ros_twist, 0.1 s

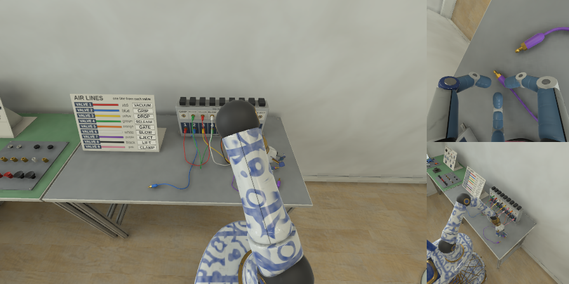R 508 -146 883, 7 -55 -83, -9 83 -55, 26, tips 0 -21 133, 18 11 132, -18 11 133. Base. Head 0 48. Camera 19 151 1593, 67 0 -74, 0 -100 0

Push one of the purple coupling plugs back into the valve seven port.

twist: {linear: {x: 0.002, y: -0.016, z: -0.070}, angular: {x: 0.03, y: -0.02, z: -0.25}}
gripper: {position: 0.026}
thumb: {thumb_x: 0.000, thumb_y: 0.000, thumb_z: 0.000}
index: {index_x: 0.000, index_y: 0.000, index_z: 0.000}
middle: {middle_x: 0.000, middle_y: 0.000, middle_z: 0.000}
cmd_vel: {linear: {x: 0.000, y: 0.000}, angular: {z: 0.00}}
head: {pan: 0.00, tilt: 0.00}
